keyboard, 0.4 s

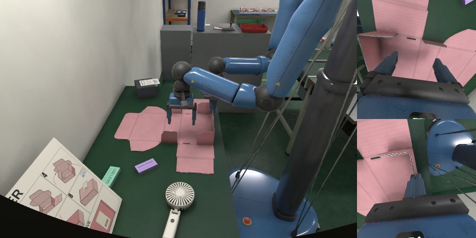R 162 576 925, 0 100 -1, 100 0 -8, 2. L 10 546 791, 0 100 0, -100 0 9, 93. Base. Camera 648, 0 56 83, 100 1 0

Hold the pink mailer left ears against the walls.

R> x2 L> a44 r3 s27
